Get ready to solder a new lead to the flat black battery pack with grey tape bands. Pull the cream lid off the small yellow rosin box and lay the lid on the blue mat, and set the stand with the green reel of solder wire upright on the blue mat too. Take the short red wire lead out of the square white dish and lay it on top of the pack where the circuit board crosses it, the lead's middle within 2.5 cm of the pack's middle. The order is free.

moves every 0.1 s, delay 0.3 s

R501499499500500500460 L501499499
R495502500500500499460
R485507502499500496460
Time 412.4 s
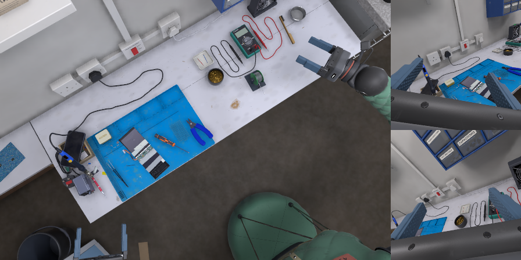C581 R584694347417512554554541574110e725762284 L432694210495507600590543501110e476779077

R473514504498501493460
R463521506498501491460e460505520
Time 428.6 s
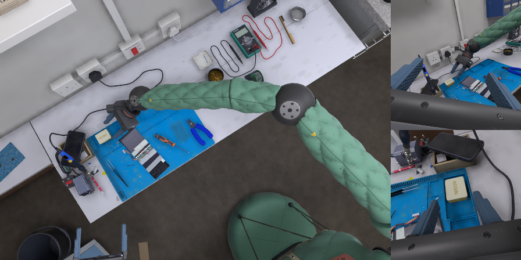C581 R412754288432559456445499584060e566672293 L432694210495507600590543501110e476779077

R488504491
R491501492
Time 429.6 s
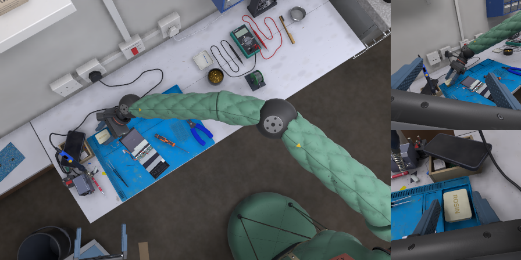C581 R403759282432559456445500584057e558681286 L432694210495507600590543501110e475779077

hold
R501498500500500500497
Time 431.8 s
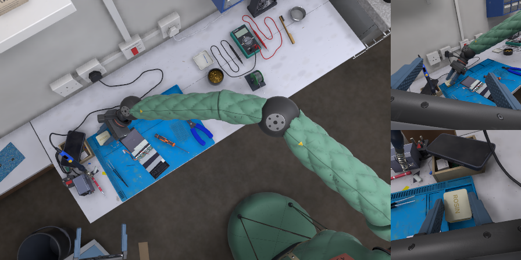C581 R404758280432559456446500584043e560679287 L432694210495507600590543501110e475779077

hold
hold
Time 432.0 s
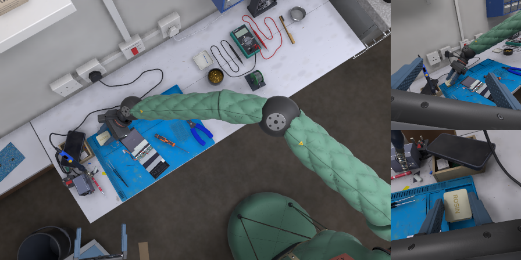C581 R404758280432559456446500584043e560679287 L432694210495507600590543501110e475779077

R501498500
R500497501
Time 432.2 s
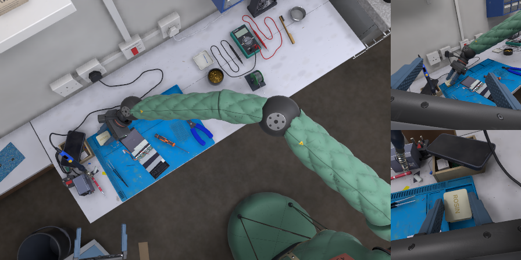C581 R405758280432559456446500584044e560679288 L432694210495507600590543501110e475779077

R501495501
R502492501
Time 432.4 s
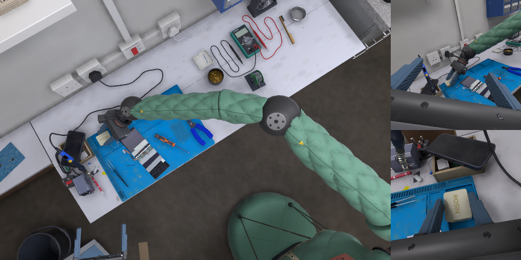C581 R404758280432559456446500584043e560679287 L432694210495507600590543501110e475779077

R503490502
R507491503
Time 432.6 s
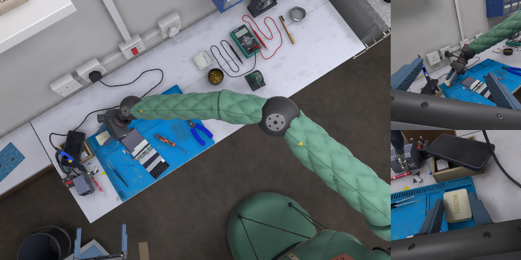C581 R404758281432559456445500584043e560679287 L432694210495507600590543501110e475779077

R515493507
R524494513501500499500
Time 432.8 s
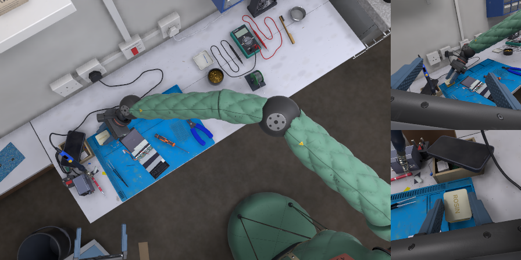C581 R404756281432559456445500584043e560678287 L432694210495507600590543501110e475779077

R536495516
R544496514501500498500
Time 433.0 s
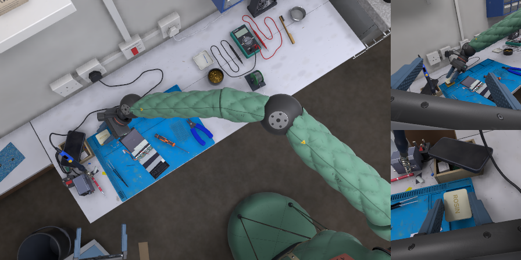C581 R407755282432559456445500584043e563676290 L432694210495507600590543501110e475779077

R549498513501500498500
R550498511501500498500
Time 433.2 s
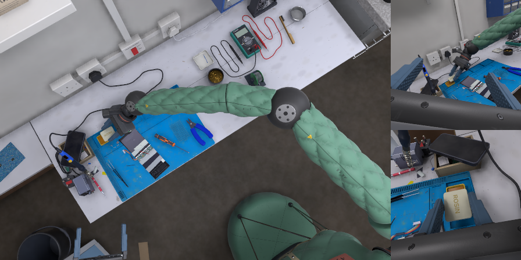C581 R414754286433560457446499584043e569672295 L432694210495507600590543501110e475779077

R549500510501499498500e529487519
R549499510501499498500
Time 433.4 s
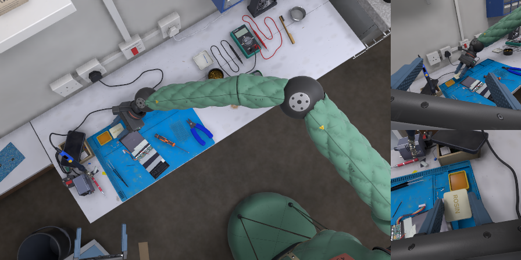C581 R424754289433561457446499584043e577667302 L432694210495507600590543501110e475779077

R548501509
R544504509501500498500
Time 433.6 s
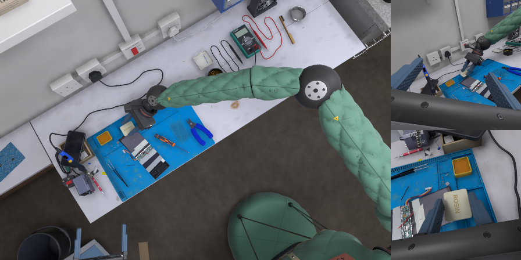C581 R435754291434562458446499584043e585663307 L432694210495507600590543501110e475779077

R533511506
R522514504
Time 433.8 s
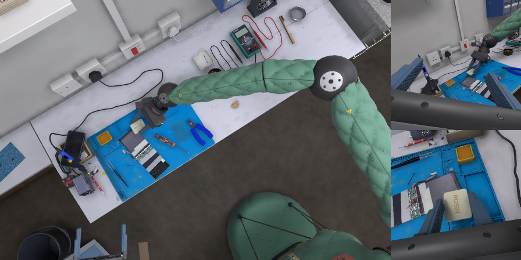C581 R445754293435563458446499584043e594660311 L432694210495507600590543501110e475779077

R512513501
R505508501
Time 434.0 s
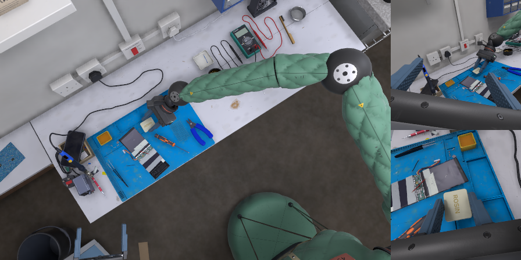C581 R452756295435564459446499584043e599658314 L432694210495507600590543501110e475779077

R502503500
hold
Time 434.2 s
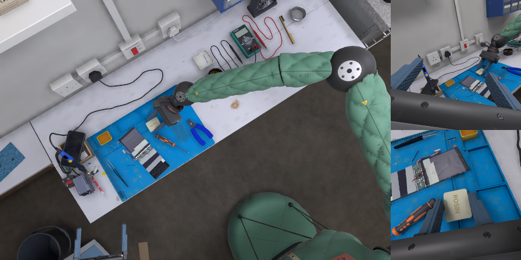C581 R455760295436564459446500584043e601660315 L432694210495507600590543501110e475779077

hold
hold
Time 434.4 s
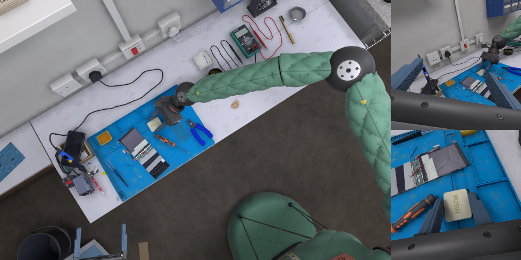C581 R455761295436564459446500584043e601661315 L432694210495507600590543501110e475779077

R501499499500500500512
hold
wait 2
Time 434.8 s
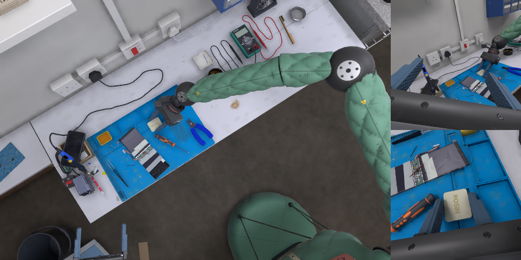C581 R455761295436564459446500584043e601661315 L432694210495507600590543501110e475779077

R502491500
R502477500e496488496
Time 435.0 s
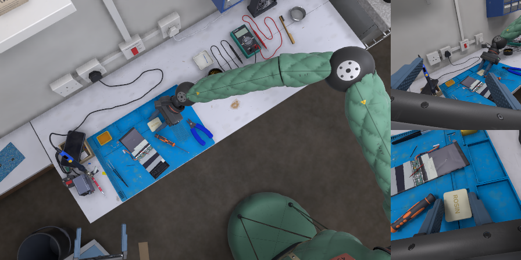C581 R455761295436564459446500584055e601661315 L432694210495507600590543501110e475779077

R506465502500502501521e503476496
R515462505500506501500e513472499
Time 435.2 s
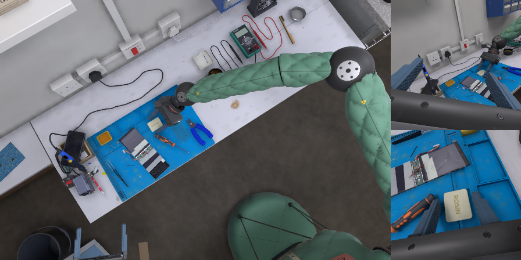C581 R455761295436564458446500584055e601661315 L432694210495507600590543501110e475779077

R525470511500511500500
R533481515500515500500
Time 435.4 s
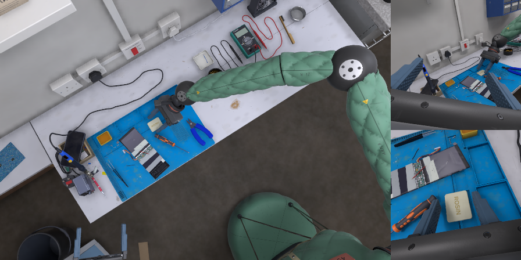C581 R455755295435564459446500584066e603654315 L432694210495507600590543501110e476779077

R538491517500517501500
R540495518500519501500
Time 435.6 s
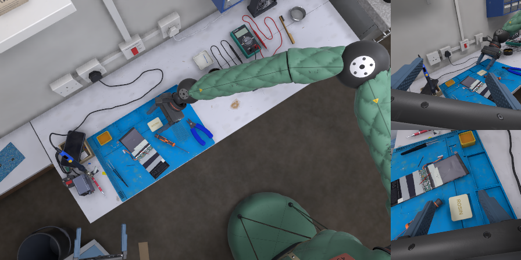C581 R459748297433564463451500587076e609647315 L432694210495507600590543501110e475779077

R541495518500519501500
R542494518501519501500
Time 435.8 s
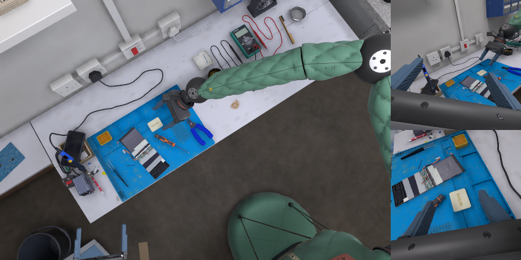C581 R467745300429564471462499593076e616641316 L432694210495507600590543501110e475779077

R541494518501519500500
R541494518500519500500
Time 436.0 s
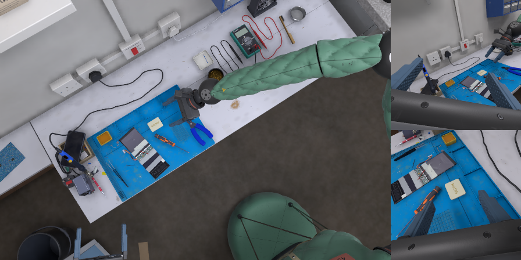C581 R475744304425563482476499597076e623635316 L432694210495507600590543501110e475779077

R542495518500519501500
R543496518500519501500e520485497
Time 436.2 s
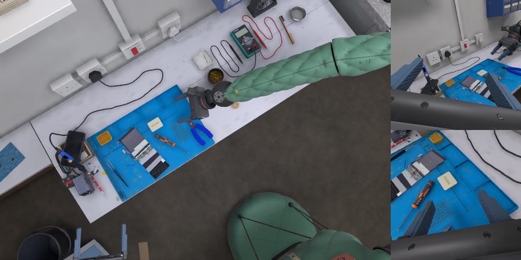C581 R484743308422562493490499599076e629629315 L432694210495507600590543501110e475779077

R543495518500519500500e518485496
R543494518501519500500e522490499
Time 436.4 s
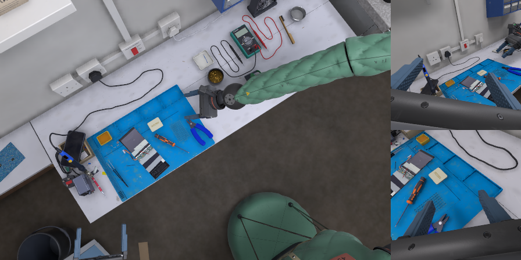C581 R493742312422562504504499600076e634625314 L432694210495507600590543501110e475779077

R543494518501519501500e530502505
R544495519500519501500e538515511
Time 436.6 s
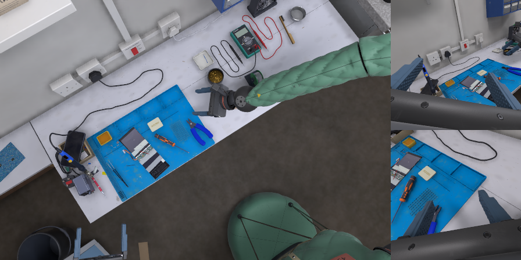C581 R502741316423561515518499598076e640621313 L432694210495507600590543501110e475779077

R543496518500519500500e543525515
R545495518500519500500e548533516
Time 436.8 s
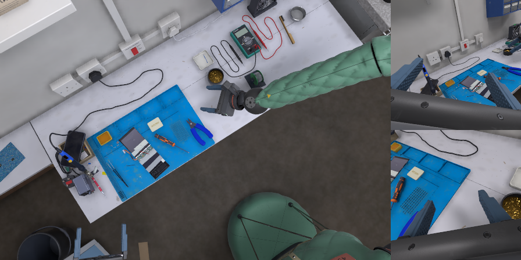C581 R512740320425561527533498595076e648621314 L432694210495507600590543501110e475779077

R545495518500519501500e551542516
R543496517501519501500e550547515
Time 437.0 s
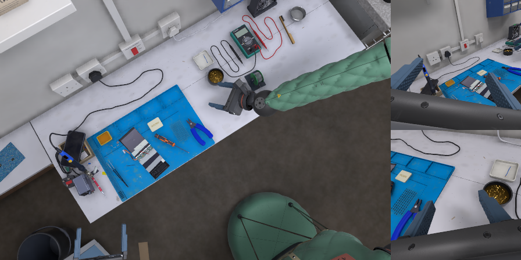C581 R521739324429561537545499589076e658625317 L432694210495507600590543501110e475779077

R544498517501519501500e545549511
R543501517501518501500e538546507
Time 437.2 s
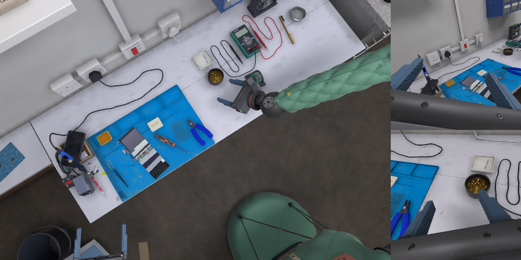C581 R530739328435561546558499582076e670634320 L432694210495507600590543501110e476779077

R543504516500519501500e534545505
R541507515500518501500e527536503
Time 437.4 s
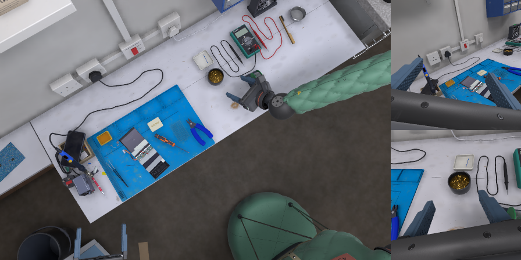C581 R540738332442560556569499572076e681644323 L432694210495507600590543501110e476779077

R535508513501515501500e516520501
R525506510501511501500
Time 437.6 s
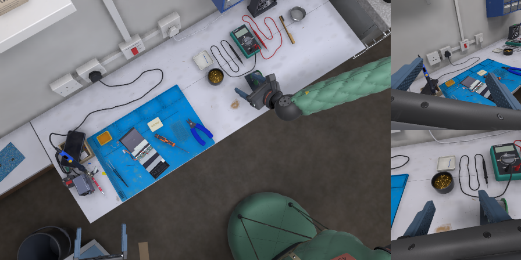C581 R549739336451560563578499562076e690653323 L432694210495507600590543501110e476779077

R515504505500507500500
R507501501500503500500
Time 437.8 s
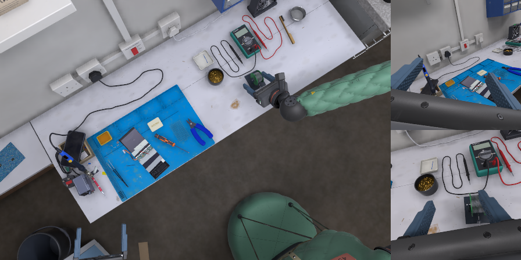C581 R558741339459560569586500551076e695658323 L432694210495507600590543501110e476779077

hold
R501499500
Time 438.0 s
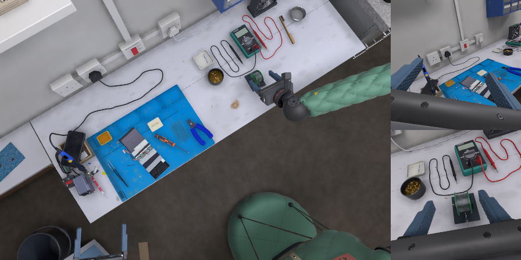C581 R562742341463559572589500545076e696659323 L432694210495507600590543501110e476779077

hold
hold
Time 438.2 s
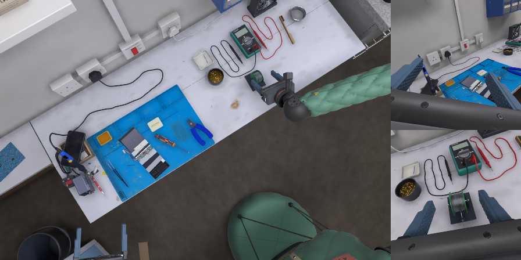C581 R563742341465559573590500544076e696659323 L432694210495507600590543501110e476779077

R499512503500498500494e499521503
R497524507500496500500e500531504
R496528511
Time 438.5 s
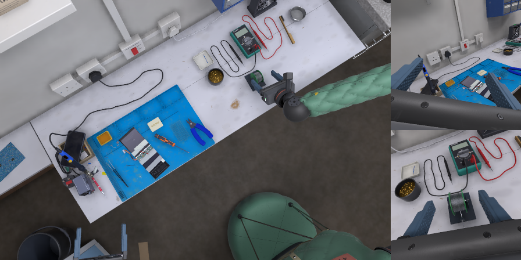C581 R563742341465559573590500544076e696659323 L432694210495507600590543501110e476779077

R495524511500498501500
R494520509
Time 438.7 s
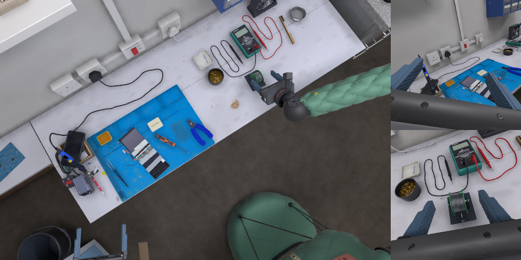C581 R562746342464559572589500545070e697666324 L432694210495507600590543501110e475779077

R496516509
R498508505
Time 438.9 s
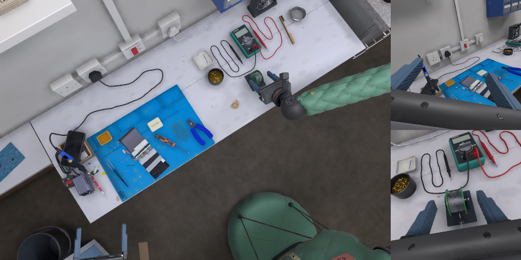C581 R561752345462559571588500547070e695669325 L432694210495507600590543501110e475779077

hold
hold
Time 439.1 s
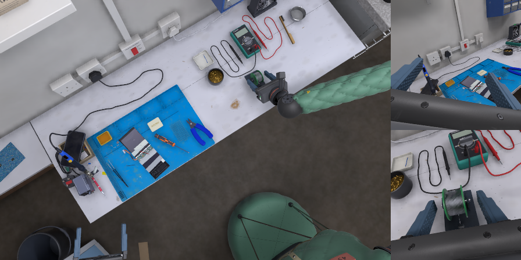C581 R560757347461559571588500548070e694671325 L432694210495507600590543501110e475779077

R501498500500499500460
R501499500500499500460
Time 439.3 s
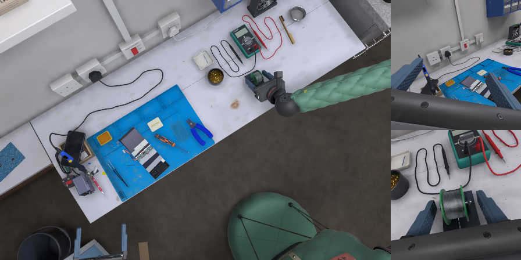C581 R559758347461559571588500548070e694672326 L432694210495507600590543501110e475779077

R501499500501500500460
R501499500500500500460
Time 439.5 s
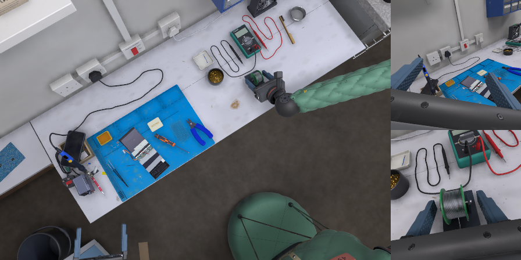C581 R559758347461559571588500548070e694672325 L432694210495507600590543501110e475779077

R501499500500500500490
R501499500500500500490
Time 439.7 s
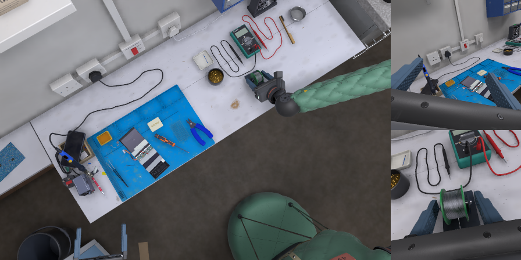C581 R559758347461559571588500548043e694672325 L432694210495507600590543501110e475779077

R501499500500500500490
hold
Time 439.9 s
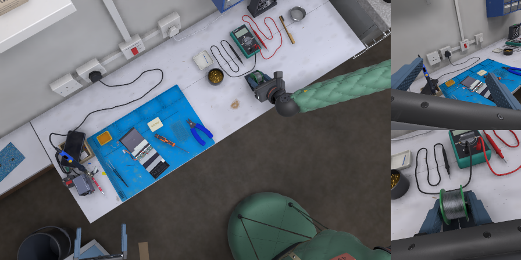C581 R559758348461559571588500548043e694672325 L432694210495507600590543501110e475779077

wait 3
R500485499
R498472498
R487465492
R475468484500501500500e470482505
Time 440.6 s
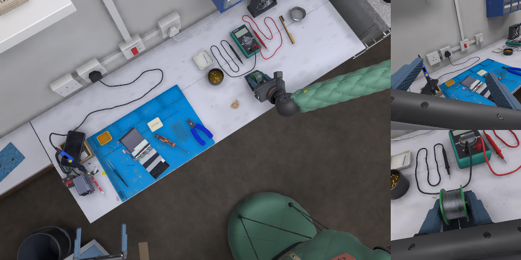C581 R559758347461559571588500548043e694671325 L432694210495507600590543501110e475779077

R463480478e452487508
R456492475e443495509
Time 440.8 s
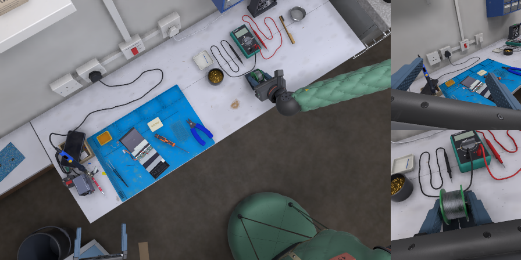C581 R558751347461559571588500548043e693667325 L432694210495507600590543501110e475779077

R454499474e441502508
R456497475501501501500e441502505
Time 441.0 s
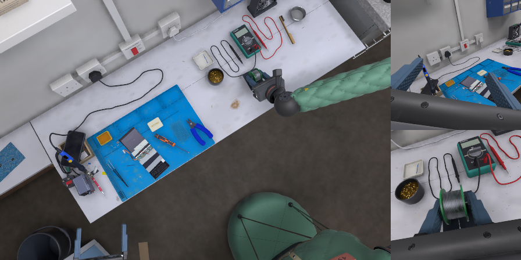C581 R552745343462559571588500548043e684664327 L432693210495507600590543502110e475779077

R456497474e442502503
R455497473e441503500
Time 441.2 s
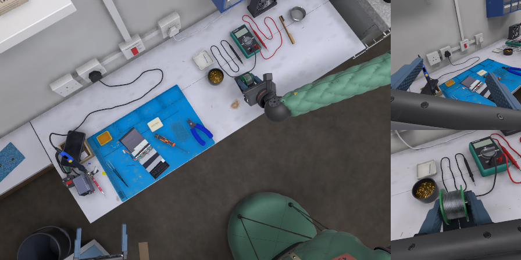C581 R541745338462559571588500547043e672663328 L432694210495507600590543501110e476779077

R455498474500501500500e443502498
R456498474e442504495
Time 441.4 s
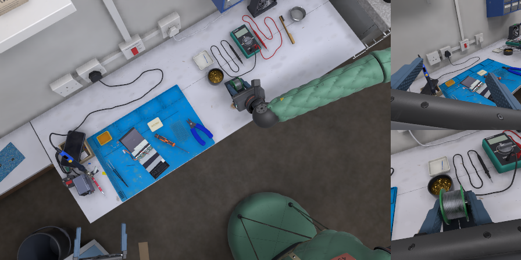C581 R531745333462559572589500547043e660663329 L432694210495507600590543501110e476779077

R455497475e444506493
R457497475500501501500e447505491
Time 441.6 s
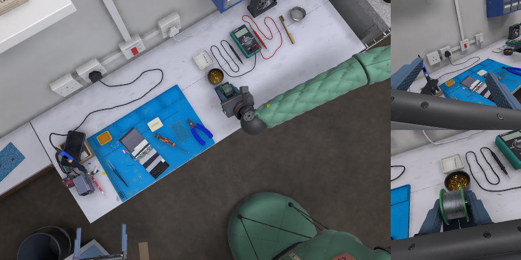C581 R521745327463559572589500546043e648664329 L432694210495507600590543501110e476779077

R455498474
R455497474
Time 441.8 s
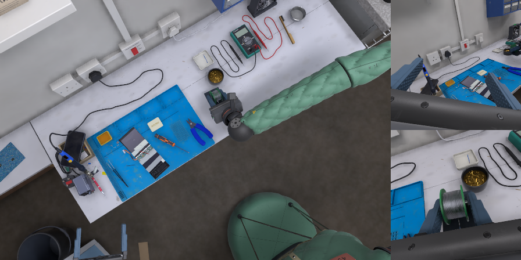C581 R511745321463559572589500546043e636664327 L432694210495507600590543501110e476779077

R456497474
R458499475500501500500
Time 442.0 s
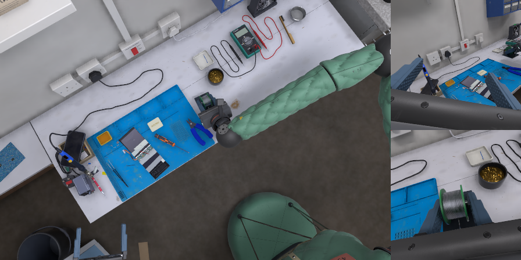C581 R501745316464559572589500545043e625665325 L432694210495507600590543501110e475779077

R465507479e454513483
R472515483e462515485
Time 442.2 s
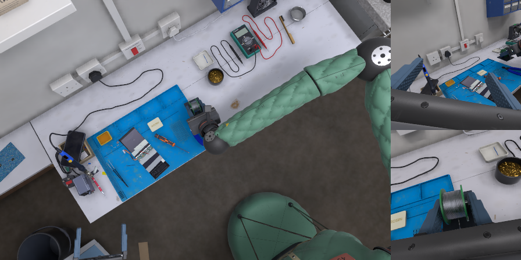C581 R491745311464559572590500545043e614666322 L432694210495507600590543501110e475779077

R485521490e475518490
R495522496e486519495
